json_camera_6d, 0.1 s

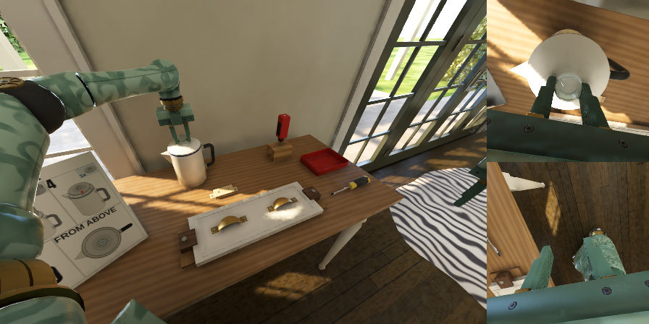R 517 108 359, 0 78 63, 34 59 -73, 44. L -226 -85 606, 1 78 63, 93 -23 28, 33. Base. Camera 516, 0 -78 -62
{"right": {"position": [0.517, 0.108, 0.359], "rotation": [0.940, -0.210, 0.269, 0.341, 0.590, -0.732], "gripper": 0.044}, "left": {"position": [-0.226, -0.085, 0.606], "rotation": [-0.364, -0.583, 0.727, 0.931, -0.233, 0.280], "gripper": 0.033}, "base": [0.000, 0.000, 0.000]}

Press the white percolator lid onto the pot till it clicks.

{"right": {"position": [0.517, 0.108, 0.358], "rotation": [0.940, -0.209, 0.270, 0.342, 0.589, -0.732], "gripper": 0.044}, "left": {"position": [-0.226, -0.087, 0.604], "rotation": [-0.363, -0.579, 0.729, 0.932, -0.231, 0.280], "gripper": 0.023}, "base": [0.000, 0.000, 0.000]}
